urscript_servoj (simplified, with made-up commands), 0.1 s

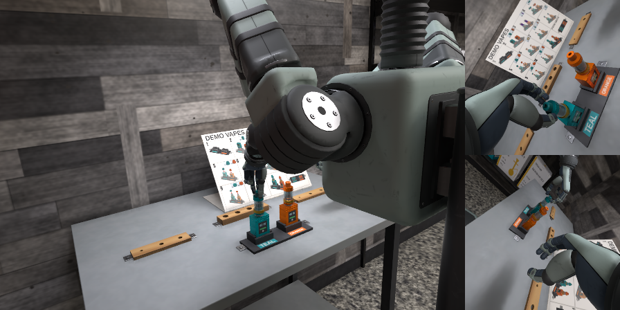R joints 149 42 -3 118 -3 -29 -99, 413 -249 158, 0 0 -100, 26 96 0, 28, tips 13 19 104, 20 60 105, 5 60 105, -9 34 55. L joints 145 -3 31 137 18 26 4, 397 51 152, 0 1 -100, -93 36 1, 28, tips 12 -19 104, 20 -60 105, 6 -60 106, -8 -34 56. Torso joints 807. Base. Camera -230 507 451, 83 -50 -24, -53 -84 -7
right: servoj([2.6055, 0.7352, -0.0456, 2.0562, -0.0534, -0.5039, -1.7232])
right: rq_move(166)
right: set_thumb([0.013, 0.019, 0.104])
right: set_index([0.020, 0.060, 0.105])
right: set_middle([0.005, 0.060, 0.105])
right: set_ring([-0.009, 0.034, 0.055])
left: servoj([2.5261, -0.0457, 0.5477, 2.3920, 0.3213, 0.4598, 0.0675])
left: rq_move(166)
left: set_thumb([0.012, -0.019, 0.104])
left: set_index([0.020, -0.060, 0.105])
left: set_middle([0.006, -0.060, 0.106])
left: set_ring([-0.008, -0.034, 0.056])
set_torso([0.807])
set_base([0.000, 0.000, 0.0000])

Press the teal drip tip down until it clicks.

right: servoj([2.6044, 0.7352, -0.0450, 2.0552, -0.0536, -0.5041, -1.7229])
left: servoj([2.5267, -0.0448, 0.5477, 2.3928, 0.3211, 0.4594, 0.0671])
left: rq_move(180)
left: set_thumb([0.012, -0.022, 0.104])
left: set_index([0.020, -0.056, 0.105])
left: set_middle([0.006, -0.056, 0.106])
